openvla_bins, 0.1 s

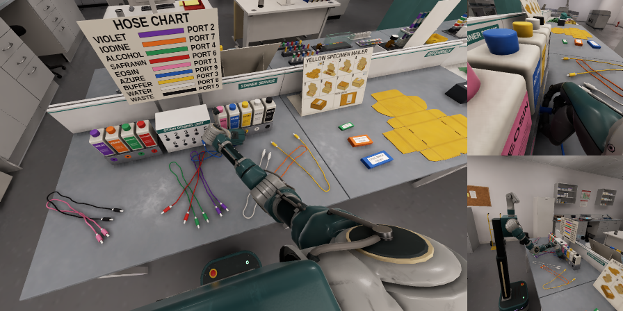R 9 -100 863, -6 4 100, 99 -9 7, 1, tips 16 35 105, 23 59 107, 6 43 69, -10 41 59, -22 40 54. Base. Head -15 56. Camera 1512, 0 -56 -83

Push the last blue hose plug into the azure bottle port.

128 128 128 128 128 128 38 129 127 128 128 129 128 128 128 130 128 128 128 128 128 128 128 128 128 128 128
